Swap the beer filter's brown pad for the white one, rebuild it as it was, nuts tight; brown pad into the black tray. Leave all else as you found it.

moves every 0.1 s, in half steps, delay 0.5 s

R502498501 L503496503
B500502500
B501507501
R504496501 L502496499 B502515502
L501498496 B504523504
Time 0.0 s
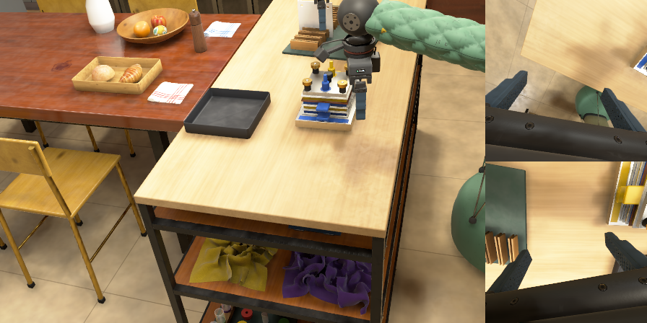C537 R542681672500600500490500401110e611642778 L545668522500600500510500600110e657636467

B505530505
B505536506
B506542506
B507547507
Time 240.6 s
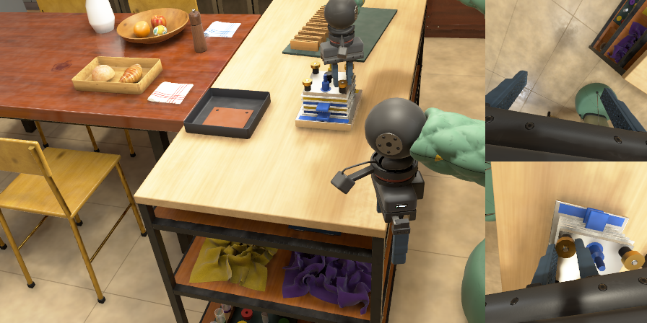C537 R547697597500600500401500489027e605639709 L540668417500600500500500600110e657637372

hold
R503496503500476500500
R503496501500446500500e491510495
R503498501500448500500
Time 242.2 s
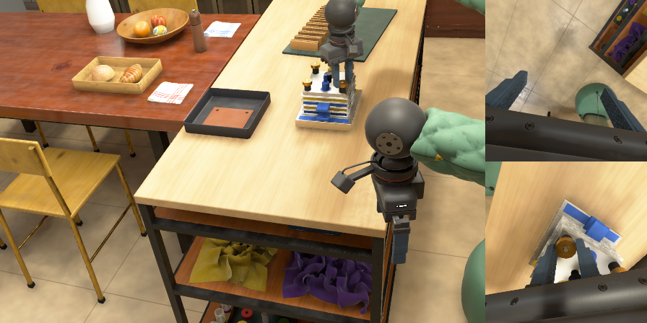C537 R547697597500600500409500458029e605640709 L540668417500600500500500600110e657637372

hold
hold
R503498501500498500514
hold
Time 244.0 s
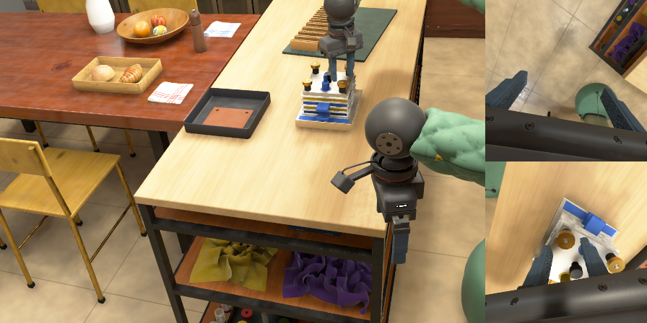C537 R546688600500600500407500463042e608637711 L540668417500600500500500600110e656637372

R470562563500512500500
R485566537501508502500
R496550517501504502500
R502526504
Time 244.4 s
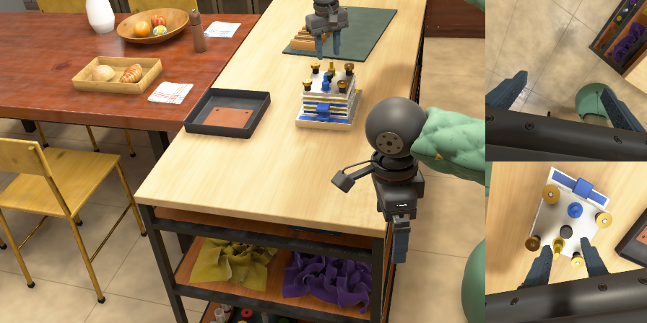C537 R537682619500600500405500470042e616640719 L540668417500600500500500600110e656637372

R503514501
R503504501
hold
hold
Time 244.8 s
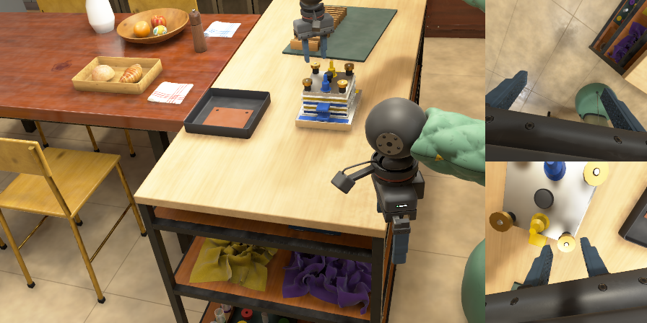C537 R531693630500600499403500477042e618645722 L540668417500600500500500600110e657637372

R501498502500500500460
R503498501500500500460
R503498503500500500460
hold
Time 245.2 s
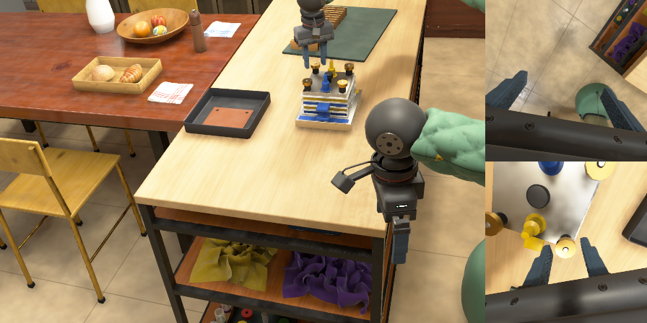C537 R531697630500600500403500477042e618647723 L540668417500600500500500600110e657637372

R503496501500512500500e492494492
R503496501500552500500
R503496501500584500500
R503496501500578500500e492490492
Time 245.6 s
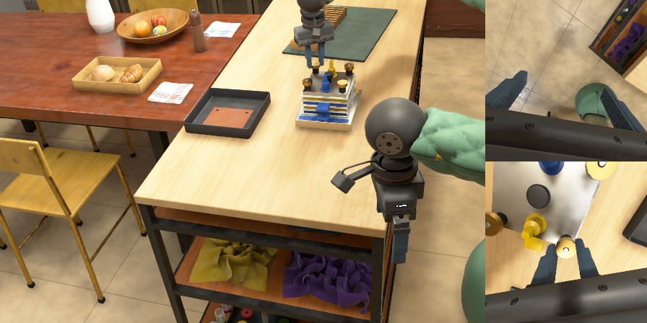C537 R531697630500600500403500477027e618647723 L540668417500600500500500600110e657637372

R503496501500558500500
R501496502500544500500
R501496502500542500500
R501496502500544500500
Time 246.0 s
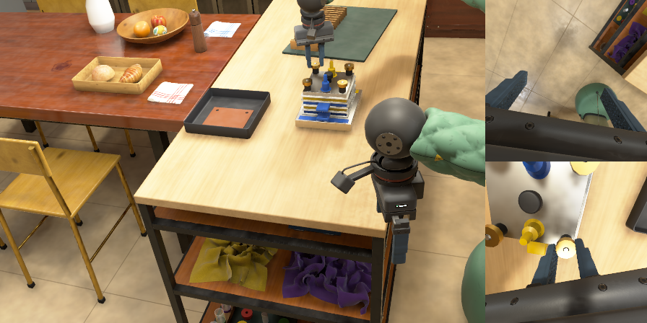C537 R531697630500600500401500510027e618646723 L540668417500600500500500600110e657637372

R501496502500544500500e492492491
R501496502500544500500
R501496502500544500500
R501496502500542500500
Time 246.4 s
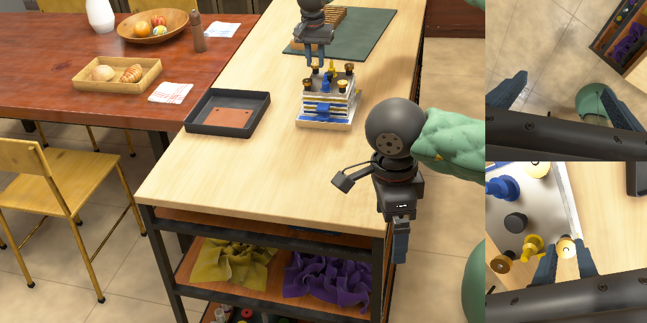C537 R531697630500600500412500547027e618644722 L540668417500600500500500600110e657637372

R501496502500542500500e492492492
R501496502500544500500
R501496502500544500500
R501496502500544500500
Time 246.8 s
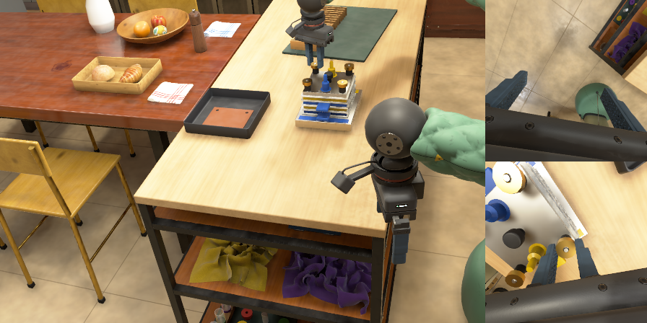C537 R531697630500600500428500570027e619643722 L540668417500600500500500600110e657637372

R501496502500544500500
R501496502500544500500e492492491
R501496502500542500500
R501496502500542500500
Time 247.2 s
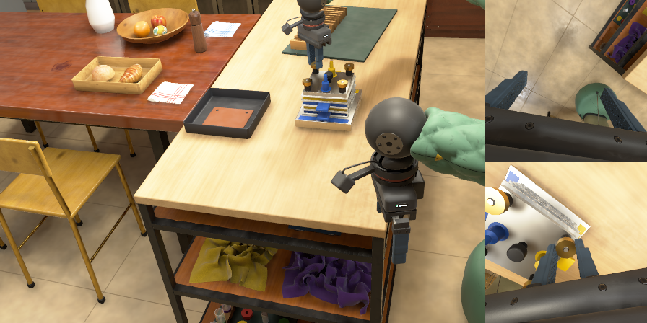C537 R531697630500600500457500590027e619642722 L540668417500600500500500600110e657637372

R501496502500544500500
R501496502500544500500
R501496502500544500500e495490493
R501496502500544500500
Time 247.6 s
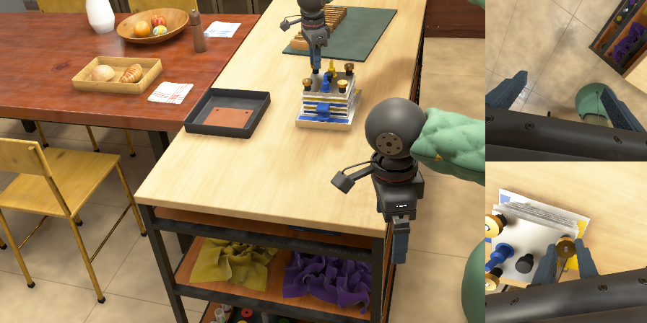C537 R531697630500600500484500599027e619641722 L540668417500600500500500600110e657637372

R501496502500542500500
R501496502500544500500
R501496502500540500500
R501496502500532500500
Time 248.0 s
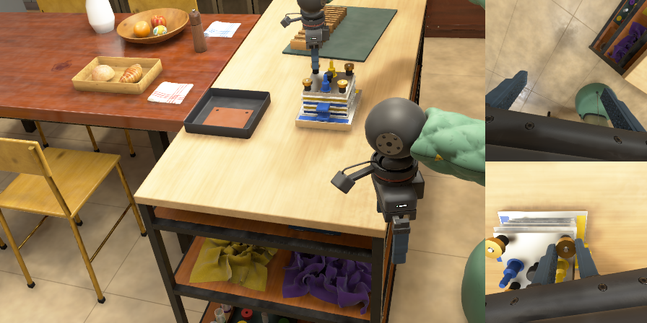C537 R531697630500600500516500599027e619640722 L540668417500600500500500600110e657637372

R501496502500522500500
R502496504500516500500e492492491
R502496504500514500500
R502496504500514500500
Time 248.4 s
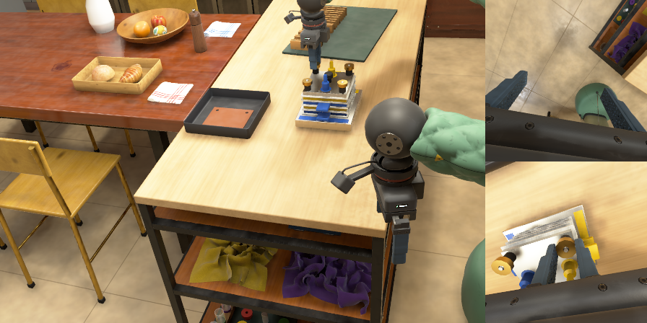C537 R531697630500600500548500588027e620638721 L540668417500600500500500600110e657637372

R501496502500514500500
R501496502500516500500
R501496502500516500500
R502496504500516500500
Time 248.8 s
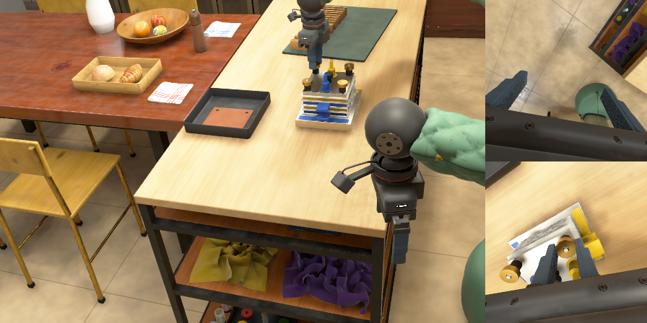C537 R531697630500600500560500580027e620637721 L540668417500600500500500600110e657637372

R502496504500514500500
R502496504500514500500
R502496504500516500500
R502496504500516500500
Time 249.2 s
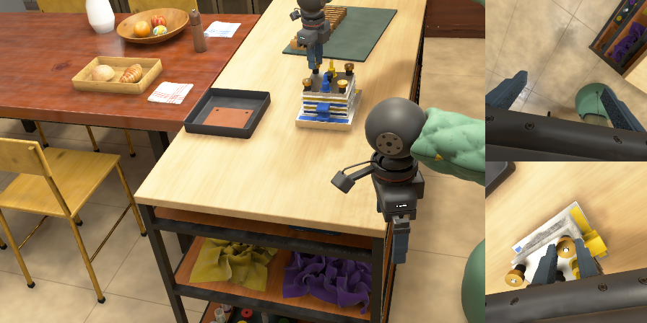C537 R531697630500600500568500573027e620637721 L540668417500600500500500600110e657637372

R502496504500516500500
R502496504500516500500
R502496504500516500500
R502496504500514500500
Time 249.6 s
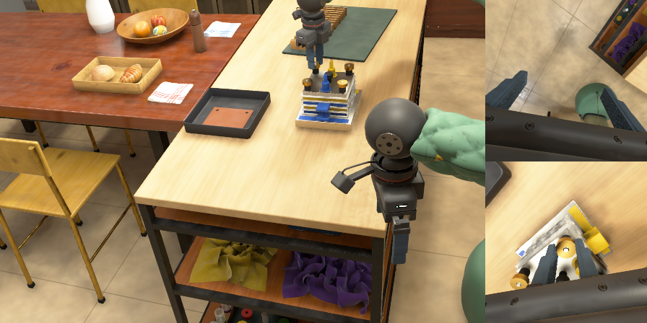C537 R531697630500600500575500566027e620636721 L540668417500600500500500600110e657637372

R502496504500514500500
R503498501500500500500
hold
hold
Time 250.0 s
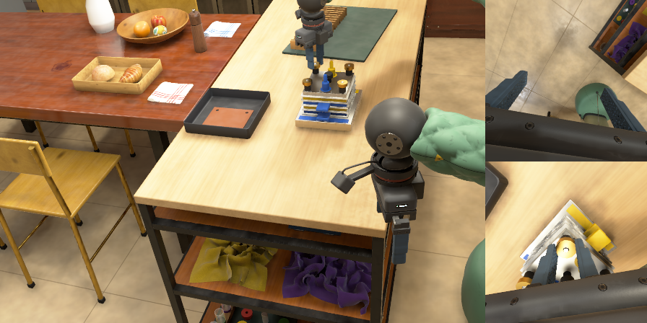C537 R531697630500600500582500557027e620636721 L540668417500600500500500600110e657637372

hold
hold
R503498503500498500515
hold
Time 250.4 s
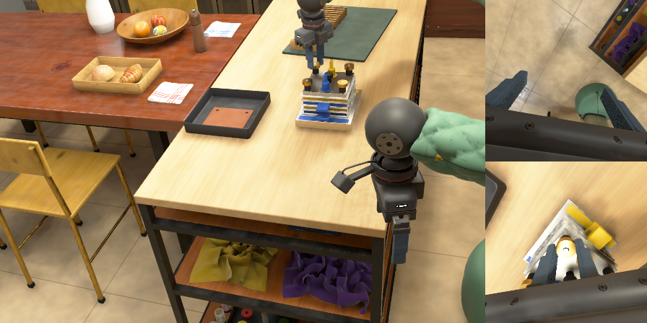C537 R531697630500600500584500555027e620636721 L540668417500600500500500600110e657637372

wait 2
R501498502
R501494502
R501488502
R503474501
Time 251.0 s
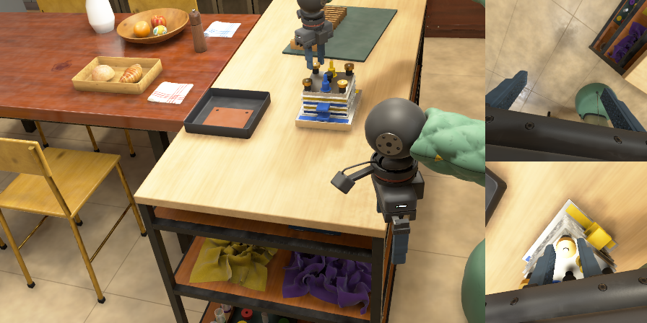C537 R531697630500600500583500555042e620636721 L540668417500600500500500600110e657637372

R507460501
R520440500
R537422500e515474500
R551414498e523470503
R558416497e523472503
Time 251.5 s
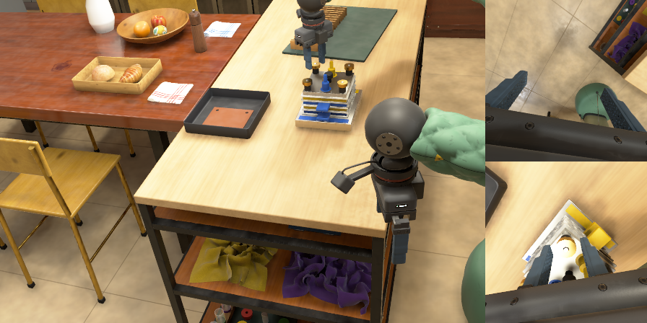C537 R531696630500600500583500556042e620636721 L540668417500600500500500600110e657637372

R554428499
R546442500
R533464501
R522478501
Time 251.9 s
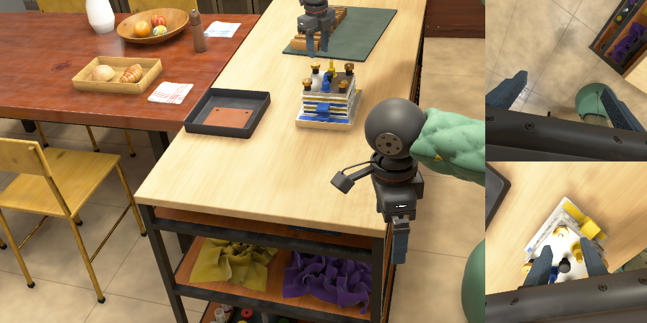C537 R536683630500600500583500556042e625630722 L540668417500600500500500600110e657637372

R513488501
hold
R504498500
hold
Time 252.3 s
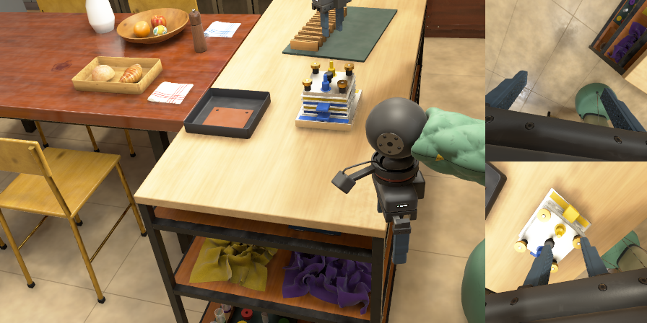C537 R547669629500600500583500556042e631627724 L540668417500600500500500600110e656637372

hold
hold
R502498504500500500540
R502498504500500500540
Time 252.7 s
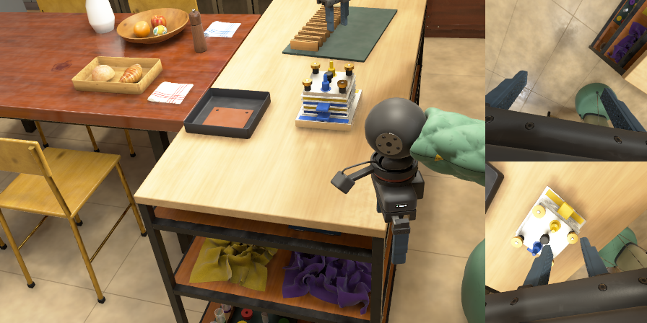C537 R549667629500600500583500556042e631627724 L540668417500600500500500600110e656637372

R503498501500500500540
R503498501500500500540
R503498501500500500530
hold
hold
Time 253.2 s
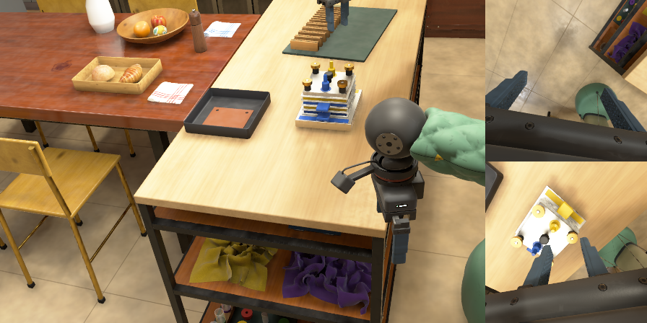C537 R549667629500600500583500556059e631627724 L540668417500600500500500600110e656637372

hold
hold
hold
R502498495500496500460
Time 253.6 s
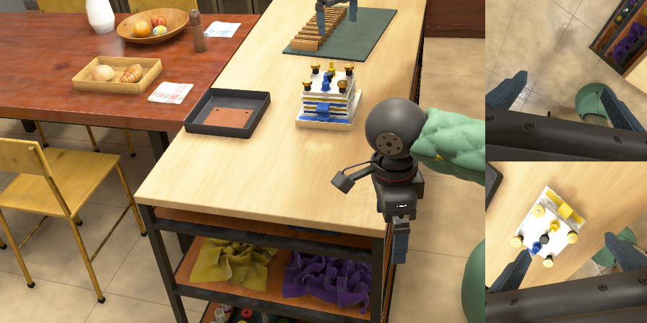C537 R549667629500600500583500556110e631627724 L540668417500600500500500600110e656637372

R500502485500490500460
R499510468500482500460
R499520451500474500460
R500532433500464500460e449494461
R499542420500456500500e442494455
R497548416500454500500
R496550419498454501500
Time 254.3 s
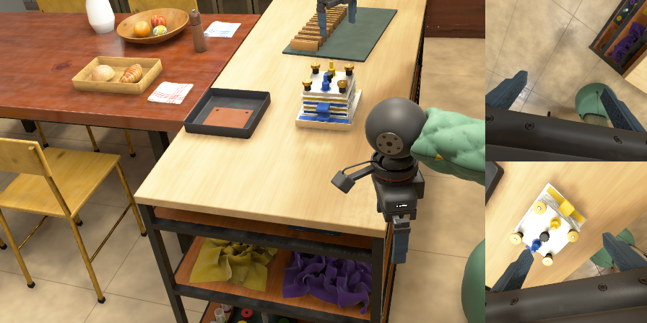C537 R549668625500600500579500561083e628626722 L540668417500600500500500600110e656637372

R498548434498460501500
R500540454498470501500
R502530473498478501500
R503520488500486500500
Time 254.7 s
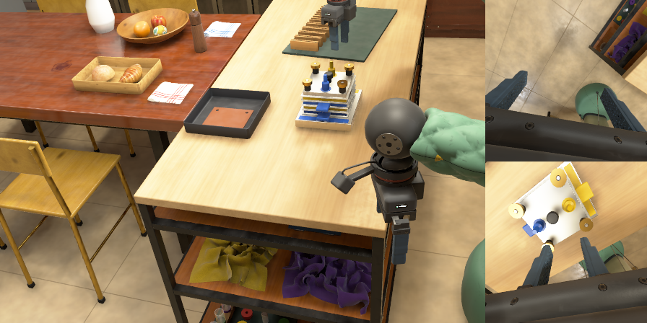C537 R548677609501600501558499582043e618625714 L540668417500600500500500600110e656637372

R503508497500494500500
hold
hold
hold
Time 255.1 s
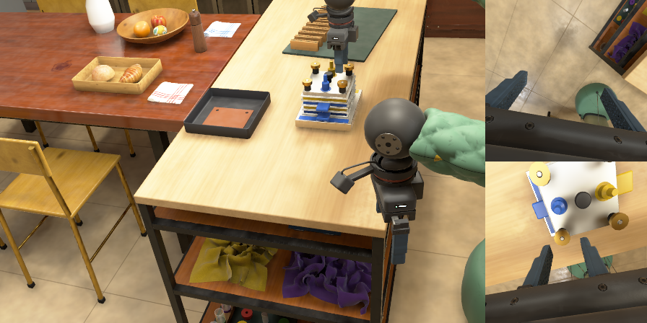C537 R547686598500600500536500593043e609628708 L540668417500600500500500600110e656637372

R501508502
R503520501e491506493
R503532501
R503538503
R502534504
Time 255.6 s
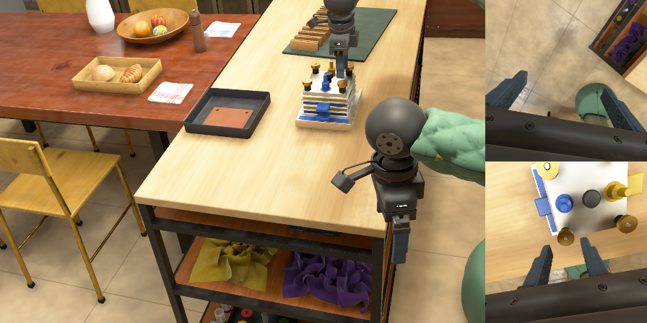C537 R547688597500600500534499594043e608629707 L540668417500600500500500600110e657637372

R501520502
R503508501
hold
hold
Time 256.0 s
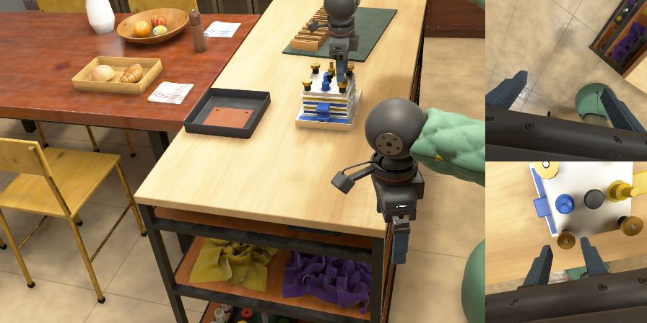C537 R547693597500600500534499594043e608631707 L540668417500600500500500600110e656637372

R501496502
hold
hold
R502498504500500500460
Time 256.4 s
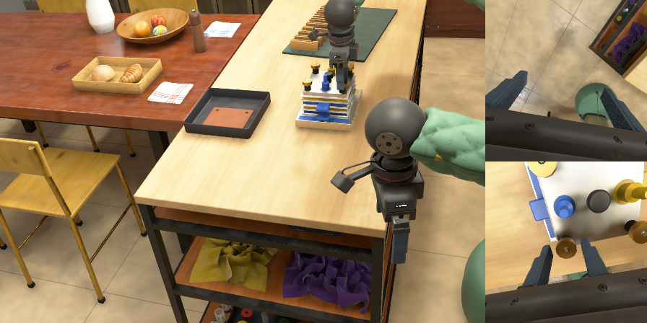C537 R547697597500600500534499594043e607632708 L540668417500600500500500600110e657637372

R503498503500500500460
R503498501500500500460
R503496501500500500471
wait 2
R503496501500474500500
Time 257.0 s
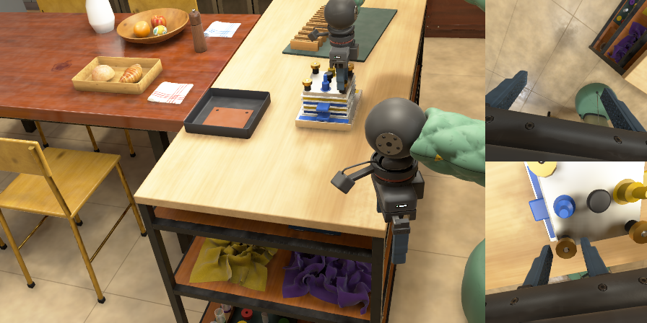C537 R547697597501600500534499594032e607632708 L540668417500600500500500600110e656637372

R503496501500430500500e488516497
R503496501500398500500
R503498501500386500500e487524501
R503498501500386500500
R503498501500384500500
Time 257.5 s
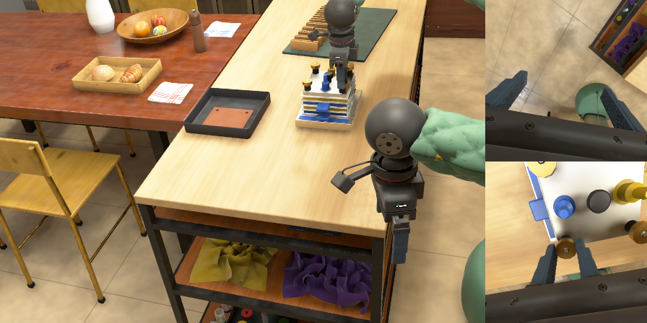C537 R547697597500600500533500595029e607633708 L540668417500600500500500600110e657637372

R503498501500388500500e487528499
R503498501499386498500
R503498503499410498500e490516496
R503498503500456500500
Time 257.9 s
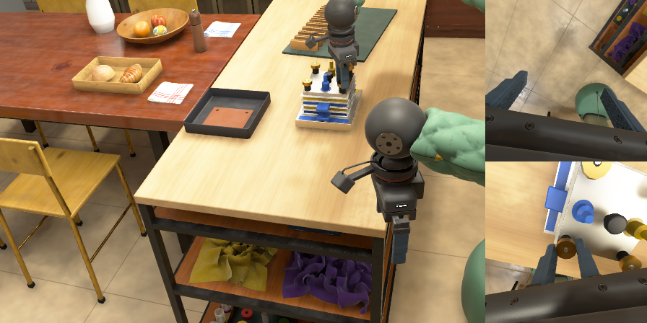C537 R547697597500600501461500592029e606637709 L540668417500600500500500600110e657637372

hold
hold
R503498501500500500514
hold
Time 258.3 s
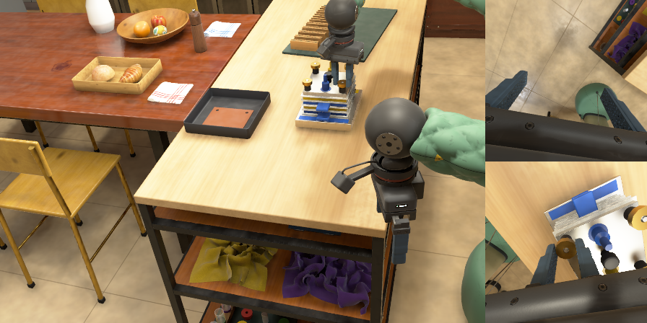C537 R547697597500600501406500535029e604642709 L540668417500600500500500600110e657637372

hold
hold
hold
R501496502499494498500
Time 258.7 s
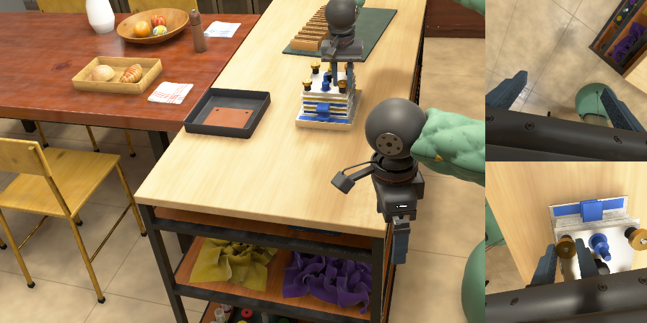C537 R547697597500600501403500524029e604641709 L540668417500600500500500600110e657637372

R502496504502486495500
R503498503505472491500
R503498501508458488500
R503498501507442482500
R503496503508430477500
